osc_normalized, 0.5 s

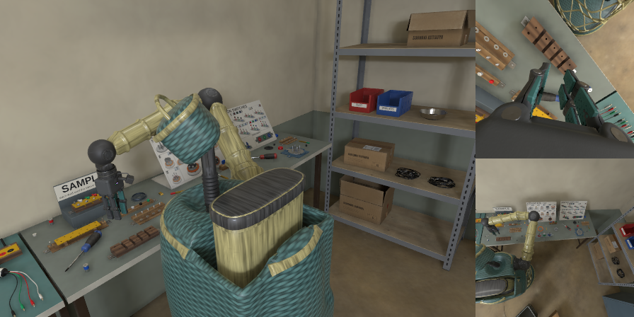R 467 110 150, 0 -1 -100, -50 86 0, 28. Base. Camera -537 464 735, 66 -64 -39, -71 -70 -6

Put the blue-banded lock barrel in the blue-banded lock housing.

[-0.197, 0.665, -0.175, 0.000, 0.000, 0.000, 0.50, 0.000, 0.000, 0.000]
